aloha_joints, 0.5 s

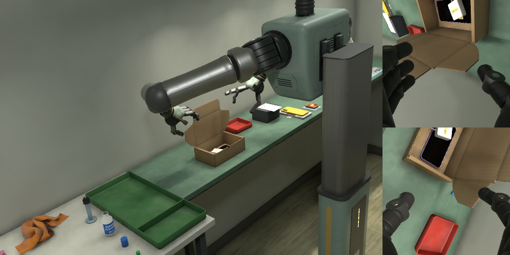R joints 23 49 -27 113 -71 -18 83, 503 -162 1065, 28 53 -80, 71 45 55, 80, tips 0 -50 145, 23 102 129, 0 48 147, -23 102 129. L joints 65 57 -82 93 -47 21 23, 553 172 1076, 9 -72 -69, 25 69 -68, 79, tips 0 49 145, 23 -48 147, 0 -48 147, -23 -48 147. Torso joints 941. Base. Camera -737 1266 1798, 69 -60 -40, -69 -72 -11
[1.137, 0.997, -1.426, 1.624, -0.827, 0.373, 0.408, 0.63, 0.000, 0.049, 0.145, 0.023, -0.048, 0.147, 0.000, -0.048, 0.147, -0.023, -0.048, 0.147, 0.401, 0.854, -0.477, 1.980, -1.234, -0.310, 1.441, 0.63, 0.000, -0.050, 0.145, 0.023, 0.102, 0.129, 0.000, 0.048, 0.147, -0.023, 0.102, 0.129, 0.941, 0.000, 0.000, 0.000]

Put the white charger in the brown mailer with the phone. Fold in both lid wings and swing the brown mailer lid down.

[1.136, 0.998, -1.426, 1.624, -0.827, 0.373, 0.407, 0.63, 0.000, 0.049, 0.145, 0.023, -0.048, 0.147, 0.000, -0.048, 0.147, -0.023, -0.048, 0.147, 0.641, 0.869, -0.674, 1.665, -1.230, 0.063, 0.479, 0.64, 0.000, -0.051, 0.145, 0.023, 0.103, 0.129, 0.000, 0.048, 0.147, -0.023, 0.102, 0.129, 0.941, 0.000, 0.000, 0.000]
